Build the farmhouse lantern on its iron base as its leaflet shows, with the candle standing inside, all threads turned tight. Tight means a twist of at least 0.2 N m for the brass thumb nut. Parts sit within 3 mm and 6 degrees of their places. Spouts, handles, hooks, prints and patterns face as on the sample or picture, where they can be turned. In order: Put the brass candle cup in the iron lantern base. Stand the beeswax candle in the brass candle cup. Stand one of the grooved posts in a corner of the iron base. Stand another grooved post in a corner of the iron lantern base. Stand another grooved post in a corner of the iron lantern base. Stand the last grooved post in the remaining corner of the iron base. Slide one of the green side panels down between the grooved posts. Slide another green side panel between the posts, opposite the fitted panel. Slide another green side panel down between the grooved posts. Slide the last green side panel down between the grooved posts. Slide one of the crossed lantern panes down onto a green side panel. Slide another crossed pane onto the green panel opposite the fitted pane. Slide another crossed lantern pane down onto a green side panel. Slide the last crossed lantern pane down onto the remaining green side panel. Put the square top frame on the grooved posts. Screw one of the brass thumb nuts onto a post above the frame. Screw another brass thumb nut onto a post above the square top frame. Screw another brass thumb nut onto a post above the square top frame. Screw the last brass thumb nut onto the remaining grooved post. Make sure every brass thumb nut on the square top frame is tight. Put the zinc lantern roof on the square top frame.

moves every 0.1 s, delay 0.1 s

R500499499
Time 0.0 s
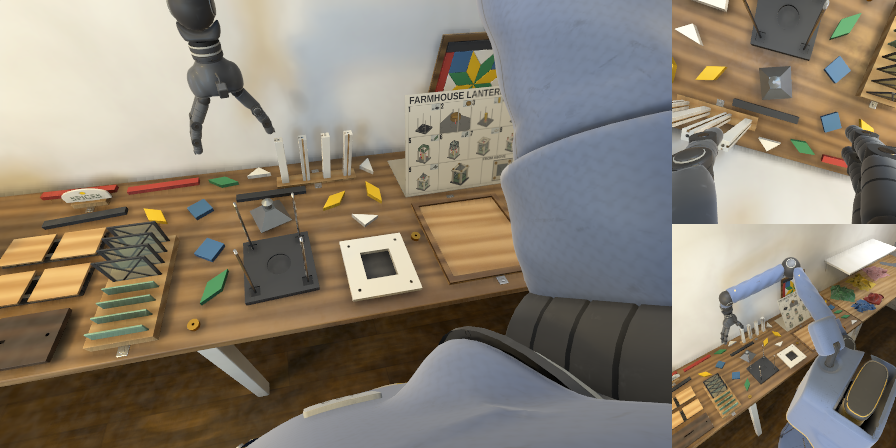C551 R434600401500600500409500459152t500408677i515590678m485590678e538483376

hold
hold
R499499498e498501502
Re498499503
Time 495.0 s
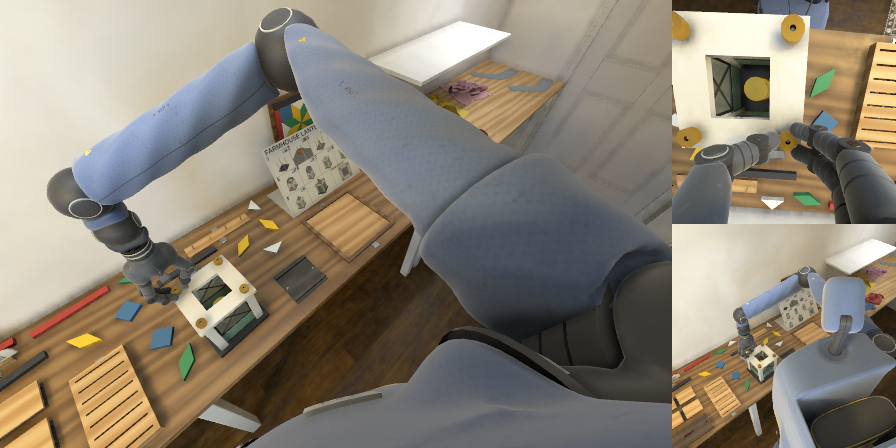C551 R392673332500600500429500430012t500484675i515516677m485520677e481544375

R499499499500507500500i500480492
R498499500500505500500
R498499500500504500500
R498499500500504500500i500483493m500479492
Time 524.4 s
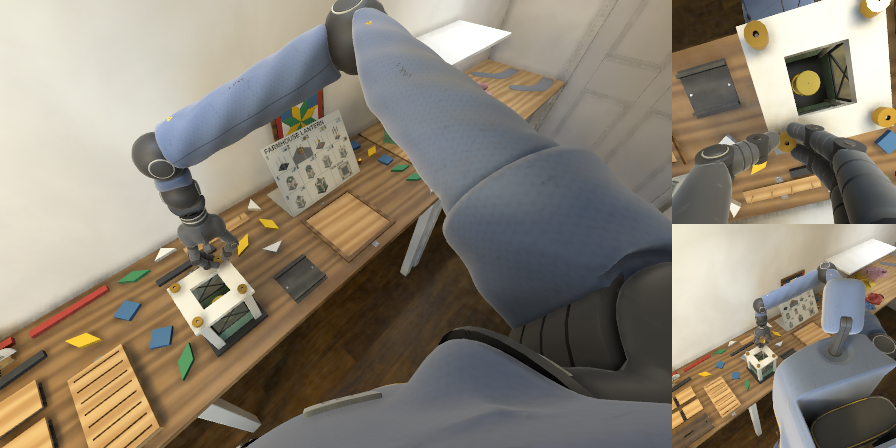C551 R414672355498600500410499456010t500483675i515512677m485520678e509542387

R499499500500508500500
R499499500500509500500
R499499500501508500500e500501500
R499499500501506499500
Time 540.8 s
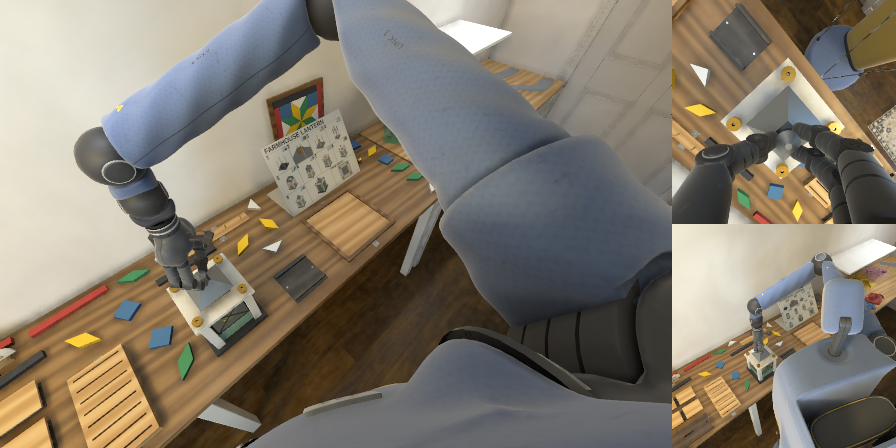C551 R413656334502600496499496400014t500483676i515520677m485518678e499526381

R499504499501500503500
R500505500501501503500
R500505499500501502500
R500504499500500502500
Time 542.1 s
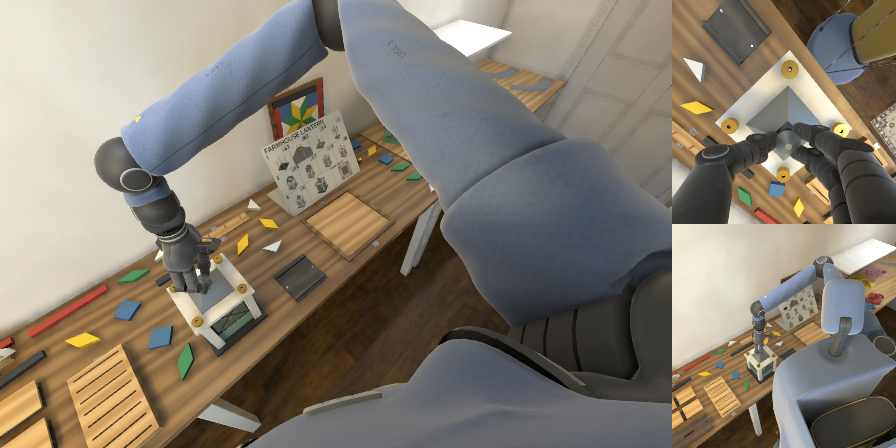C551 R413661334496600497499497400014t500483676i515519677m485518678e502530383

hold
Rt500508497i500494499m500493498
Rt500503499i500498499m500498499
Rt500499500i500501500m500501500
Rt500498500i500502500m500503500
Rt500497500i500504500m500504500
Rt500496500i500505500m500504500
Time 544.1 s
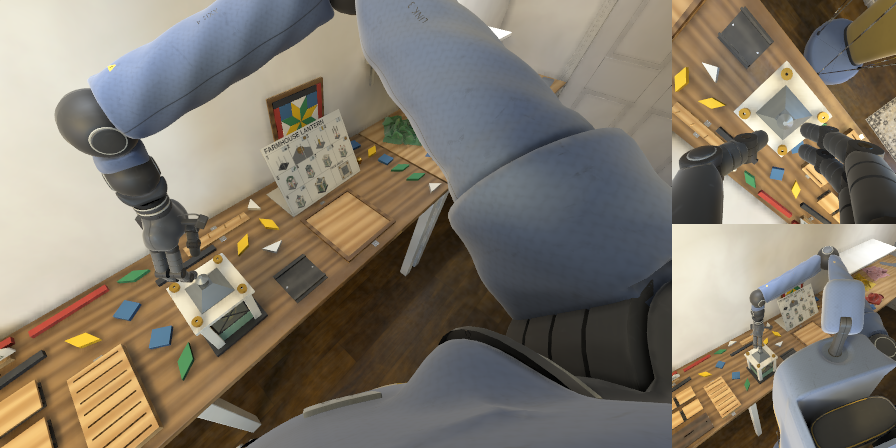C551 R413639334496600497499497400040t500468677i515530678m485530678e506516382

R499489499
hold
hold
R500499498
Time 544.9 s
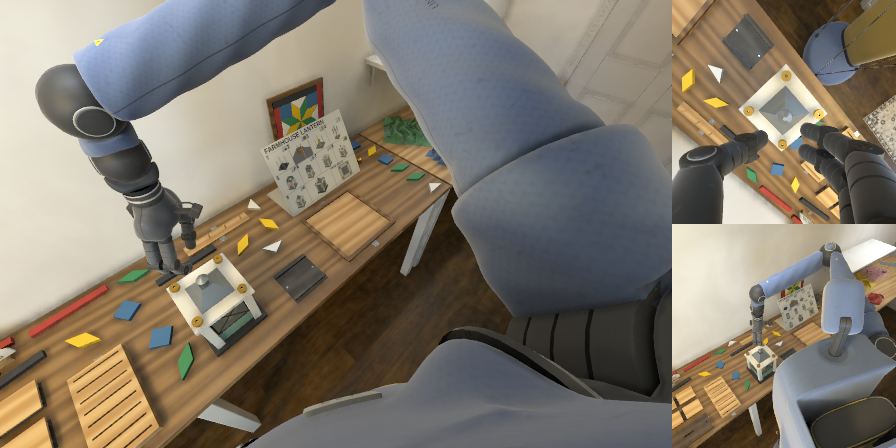C551 R413634334496600497499497400040t500468677i515530678m485530678e507512381

hold
hold
hold
hold
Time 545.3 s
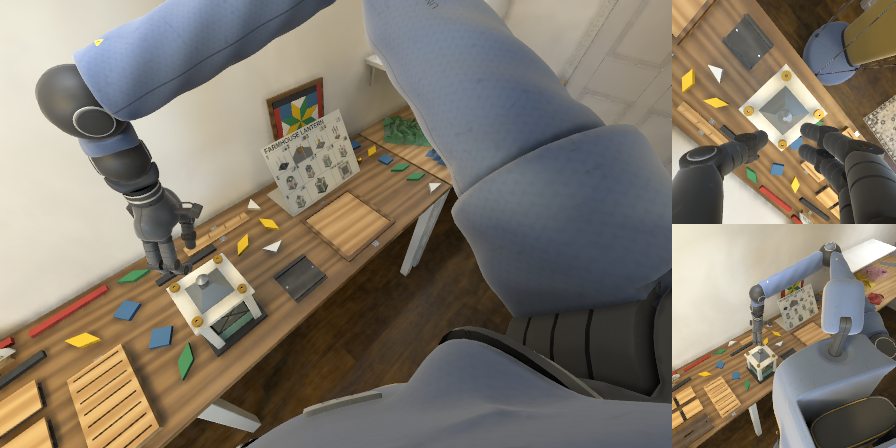C551 R413634334496600497499497400040t500468677i515530678m485530678e507512381

hold
hold
hold
hold
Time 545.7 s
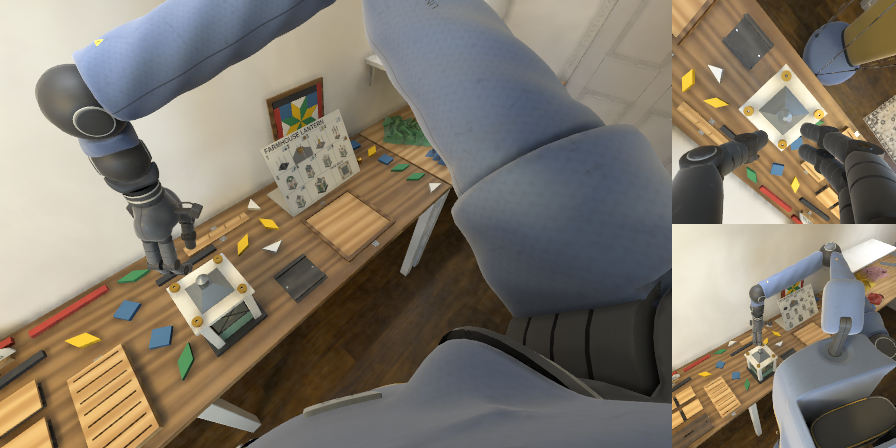C551 R413634334496600497499497400040t500468677i515530678m485530678e507512381

done
